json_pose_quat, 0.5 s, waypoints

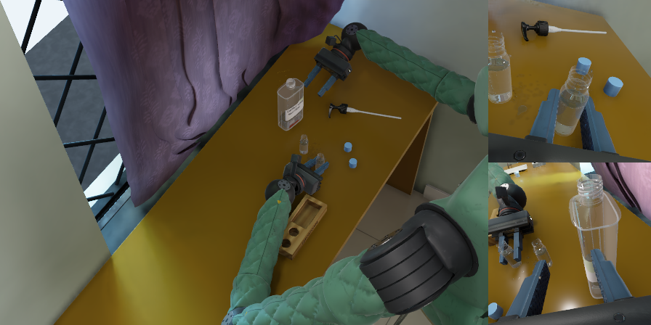R 869 -204 139, -17 91 -37, 98 19 1, 48. L 689 -89 32, 22 -92 -31, -97 -23 0, 24. Base. Camera -254 763 1860, 49 -30 -82, -58 -81 -5
{"right": {"position": [0.869, -0.204, 0.139], "rotation": [0.429, -0.525, -0.640, -0.362], "gripper": 0.048}, "left": {"position": [0.689, -0.089, 0.032], "rotation": [0.362, 0.636, -0.502, 0.461], "gripper": 0.024}, "base": [0.000, 0.000, 0.000]}

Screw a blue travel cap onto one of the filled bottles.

{"right": {"position": [0.786, -0.181, 0.129], "rotation": [0.315, -0.550, -0.729, -0.257]}, "left": {"position": [0.689, -0.088, 0.032], "rotation": [0.362, 0.636, -0.501, 0.461], "gripper": 0.000}}
